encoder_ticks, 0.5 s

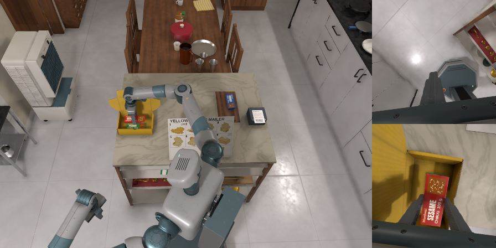R joints 91 43 -102 74 -86 80 -3, 711 -375 107, 0 0 -100, -55 84 0, 55. L joints 94 58 -91 135 93 -90 78, 435 262 185, 0 0 -100, 0 -100 0, 0. Torso joints 752. Base. Camera -131 411 1637, 28 -50 -82, -85 -52 3
3086,2542,887,2887,1068,2953,2009,55,3116,2704,1011,3588,3102,1024,2931,0,752,0,0,2048

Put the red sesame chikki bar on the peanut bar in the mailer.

3024,2530,882,2862,1044,2894,2002,44,3116,2704,1011,3588,3102,1024,2931,0,752,0,0,2048
